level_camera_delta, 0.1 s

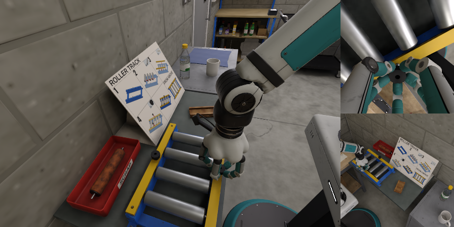R 118 433 281, 0 100 0, 97 0 -25, 24, tips 0 -19 146, 19 -6 146, 12 17 146, -11 17 146, -19 -6 146. Base. Camera 527, -3 63 77, 100 5 0

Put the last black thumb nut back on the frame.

R500507500500500500486t500513493i483506490m490484490r510484490l516506491 B500500500
